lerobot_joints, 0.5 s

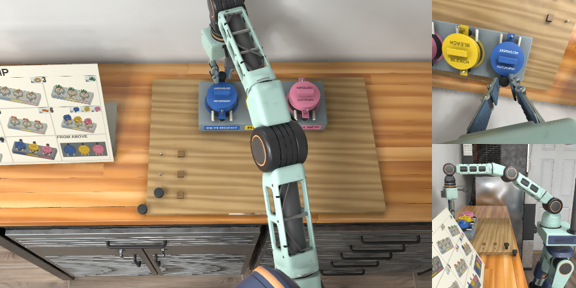R joints -8 51 14 41 -11 89 173, 663 152 131, 0 0 -100, -41 91 1, 26. Torso joints 441. Base. Camera -56 187 1239, 42 -1 -91, -1 -100 1
{"j1.pos": -8.2, "j2.pos": 51.3, "j3.pos": 14.2, "j4.pos": 40.9, "j5.pos": -10.7, "j6.pos": 88.8, "j7.pos": 173.3, "grip.pos": 19, "t1.pos": 440.6, "forward.pos": 0.0, "left.pos": 0.0, "turn_left.pos": 0.0}

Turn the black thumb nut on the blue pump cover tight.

{"j1.pos": -8.2, "j2.pos": 51.7, "j3.pos": 14.7, "j4.pos": 40.2, "j5.pos": -11.6, "j6.pos": 89.1, "j7.pos": 167.9, "grip.pos": 26, "t1.pos": 440.6, "forward.pos": 0.0, "left.pos": 0.0, "turn_left.pos": 0.0}
